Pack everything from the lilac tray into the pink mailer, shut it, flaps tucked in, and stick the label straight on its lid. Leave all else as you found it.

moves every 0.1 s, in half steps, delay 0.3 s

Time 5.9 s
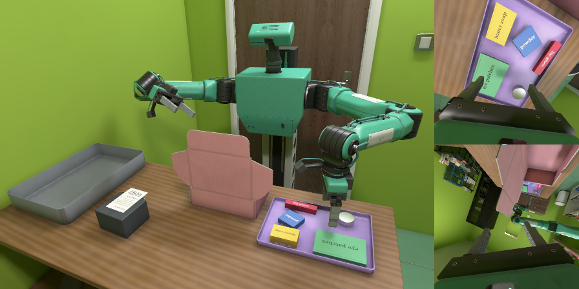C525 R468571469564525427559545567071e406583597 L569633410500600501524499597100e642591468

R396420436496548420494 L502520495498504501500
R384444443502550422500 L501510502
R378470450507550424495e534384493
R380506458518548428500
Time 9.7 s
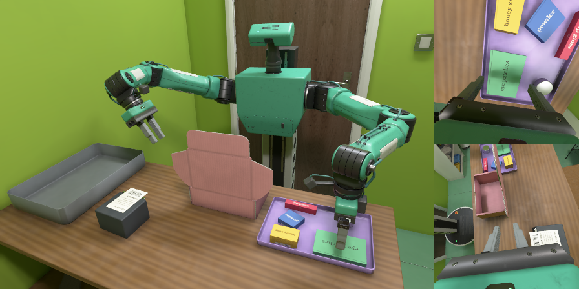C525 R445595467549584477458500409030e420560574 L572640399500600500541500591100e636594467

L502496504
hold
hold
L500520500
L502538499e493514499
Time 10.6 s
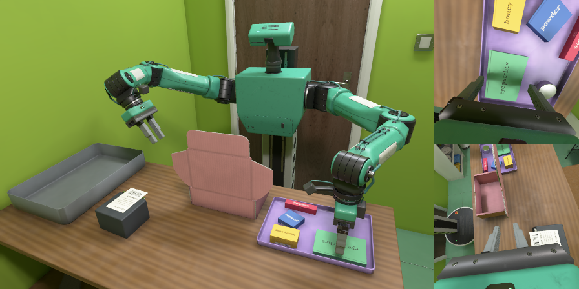C525 R445595467549584477458500409030e420560574 L573645399500600500541500591100e637595467

L502516504
hold
hold
hold
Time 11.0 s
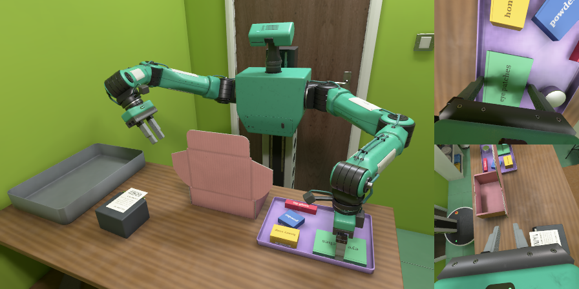C525 R445595467549584477458500409030e420560574 L573651399500600500541500591100e637598467

L499498503500500500496
hold
L501498502500500500496
hold
L501498502500500500496
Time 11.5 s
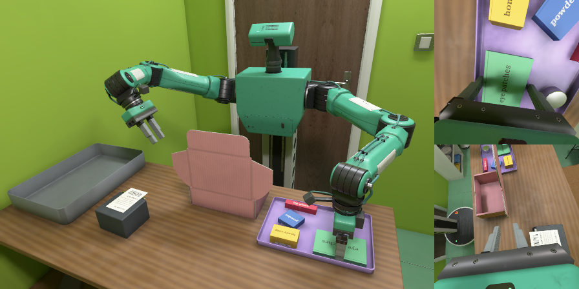C525 R445595467549584477458500409030e420560574 L573652399500600500541500591096e637599467

hold
L501498502500500500496
hold
L501498502500500500496
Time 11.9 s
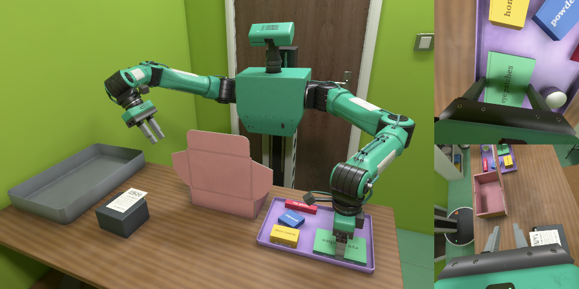C525 R445595467549584477458500409030e420560574 L573652399500600500541500591090e637599467

hold
L501498502500500500506
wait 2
L498466505
L495434513500498500500
L479430545497484499500
Re503504492 L462446579499468498500e515478504
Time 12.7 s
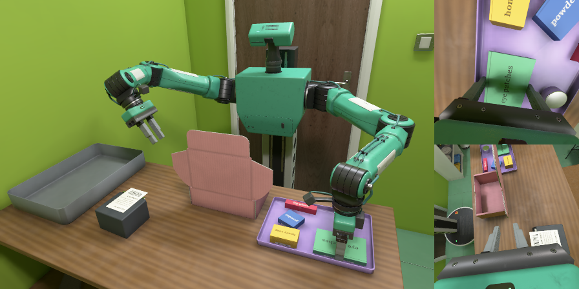C525 R445595467549584477458500409030e420560574 L573652399500600501541500591088e637599467

L451458604500458500500e518482505
L444464614500452500500e511486504
L441470620502452499500
L439468621502452499500
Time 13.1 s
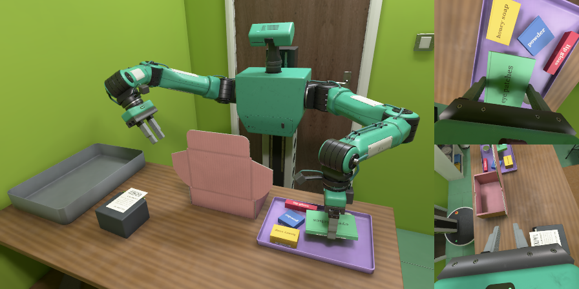C525 R445595467549584477458500409030e420560574 L567639410500600499526500597088e639594467

L441468620500450500500
L441470620500450500500
L436472615501452502500e459480492
L430474607503452501500
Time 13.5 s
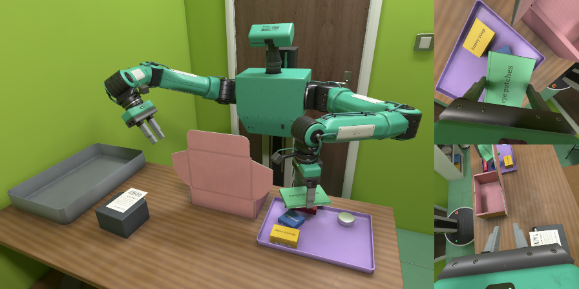C525 R445595467549584477458500409030e421560574 L555632435501600499490501600088e641591468

L419480588502452499500
L407490567500452500500
L390498539500452500500
L379506520500450500500e379492501
